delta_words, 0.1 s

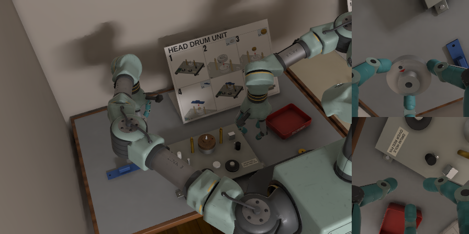R 177 941 825, 0 100 0, -36 0 93, 42, tips 0 -29 147, 25 14 146, -25 15 147. L -215 944 903, 0 100 0, 33 0 -94, 56, tips 0 34 146, 31 -19 147, -32 -20 146. Base. Camera 1066, -6 72 69, 100 9 0

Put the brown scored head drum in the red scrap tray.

R left 72 up 14 away 6 cw 1 open 1t500500500i499500500m501500500 L right 0 close 15t500489497i480507494m519508494 B500500500
